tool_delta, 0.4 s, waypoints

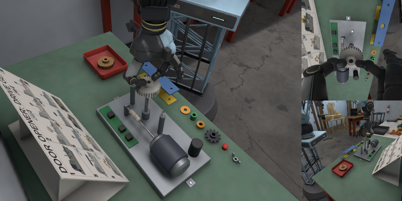R 26 476 494, 0 100 0, 79 0 61, 21, tips 0 -25 158, 30 98 175, 0 19 160, -30 98 175. Camera 676, 5 75 66, 100 -7 0

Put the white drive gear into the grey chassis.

R500500507500500500485t500507497i500500500m500488494r500500500
